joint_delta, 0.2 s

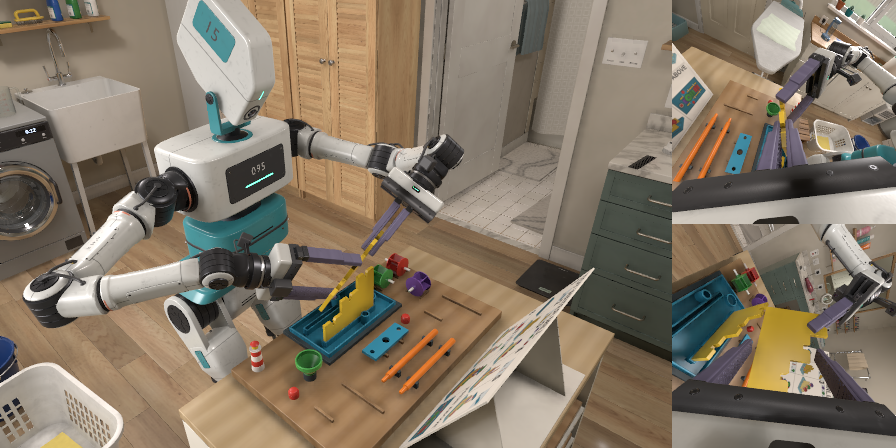R joints 60 74 -56 121 -72 31 -92, 501 -136 224, 51 79 -35, 50 7 86, 112. L joints 84 8 -49 54 -72 94 -19, 525 -67 268, -25 -75 -61, -86 -13 50, 8. Torso joints 323. Camera 987 -792 832, -52 69 -51, 81 59 -3

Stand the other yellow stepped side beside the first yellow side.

R497511506504514501490500 L500500500501501500500492
